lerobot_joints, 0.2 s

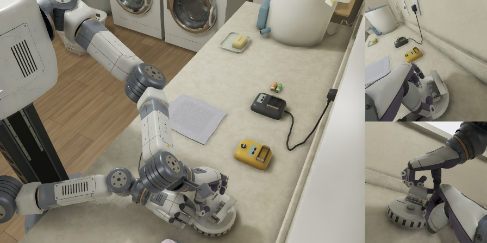R joints 27 2 -45 78 130 35 -91, 675 62 36, 68 33 -65, 72 -12 69, 0, tips 21 44 80, 17 49 125, 6 44 75, -10 40 66, -23 38 60. L joints 65 3 -63 57 14 -105 132, 704 96 73, 37 -4 -93, -9 -100 1, 32, tips 16 -14 108, 15 -80 110, 6 -44 74, -10 -40 66, -22 -39 60. Torso joints 746. Base. Camera 859 -277 803, -39 56 -73, 82 58 0
{"right_j1.pos": 26.9, "right_j2.pos": 1.6, "right_j3.pos": -45.4, "right_j4.pos": 78.0, "right_j5.pos": 130.2, "right_j6.pos": 35.2, "right_j7.pos": -91.3, "right_grip.pos": 0, "right_thumb_x.pos": 21.5, "right_thumb_y.pos": 44.2, "right_thumb_z.pos": 80.1, "right_index_x.pos": 16.9, "right_index_y.pos": 49.2, "right_index_z.pos": 124.8, "right_middle_x.pos": 5.9, "right_middle_y.pos": 43.7, "right_middle_z.pos": 74.5, "right_ring_x.pos": -10.2, "right_ring_y.pos": 39.7, "right_ring_z.pos": 66.1, "right_little_x.pos": -22.5, "right_little_y.pos": 38.5, "right_little_z.pos": 60.1, "left_j1.pos": 64.6, "left_j2.pos": 2.7, "left_j3.pos": -63.2, "left_j4.pos": 57.4, "left_j5.pos": 13.7, "left_j6.pos": -104.6, "left_j7.pos": 131.7, "left_grip.pos": 34, "left_thumb_x.pos": 15.5, "left_thumb_y.pos": -14.2, "left_thumb_z.pos": 108.2, "left_index_x.pos": 15.4, "left_index_y.pos": -79.5, "left_index_z.pos": 109.7, "left_middle_x.pos": 6.1, "left_middle_y.pos": -43.7, "left_middle_z.pos": 74.4, "left_ring_x.pos": -9.9, "left_ring_y.pos": -40.2, "left_ring_z.pos": 66.2, "left_little_x.pos": -21.6, "left_little_y.pos": -39.1, "left_little_z.pos": 59.7, "t1.pos": 745.9, "forward.pos": 0.0, "left.pos": 0.0, "turn_left.pos": 0.0}

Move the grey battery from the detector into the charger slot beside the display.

{"right_j1.pos": 26.6, "right_j2.pos": 1.4, "right_j3.pos": -45.5, "right_j4.pos": 76.2, "right_j5.pos": 129.8, "right_j6.pos": 34.8, "right_j7.pos": -90.6, "right_grip.pos": 0, "right_thumb_x.pos": 21.5, "right_thumb_y.pos": 43.7, "right_thumb_z.pos": 80.7, "right_index_x.pos": 19.2, "right_index_y.pos": 37.8, "right_index_z.pos": 120.3, "right_middle_x.pos": 5.9, "right_middle_y.pos": 43.7, "right_middle_z.pos": 74.4, "right_ring_x.pos": -10.3, "right_ring_y.pos": 39.9, "right_ring_z.pos": 66.8, "right_little_x.pos": -22.5, "right_little_y.pos": 38.5, "right_little_z.pos": 60.0, "left_j1.pos": 69.2, "left_j2.pos": -2.9, "left_j3.pos": -64.9, "left_j4.pos": 41.8, "left_j5.pos": 19.3, "left_j6.pos": -101.3, "left_j7.pos": 125.5, "left_grip.pos": 34, "left_thumb_x.pos": 15.6, "left_thumb_y.pos": -14.1, "left_thumb_z.pos": 108.2, "left_index_x.pos": 15.4, "left_index_y.pos": -79.2, "left_index_z.pos": 109.4, "left_middle_x.pos": 6.4, "left_middle_y.pos": -44.0, "left_middle_z.pos": 74.0, "left_ring_x.pos": -9.9, "left_ring_y.pos": -40.2, "left_ring_z.pos": 66.2, "left_little_x.pos": -21.3, "left_little_y.pos": -39.9, "left_little_z.pos": 58.9, "t1.pos": 746.2, "forward.pos": 0.0, "left.pos": 0.1, "turn_left.pos": 0.0}
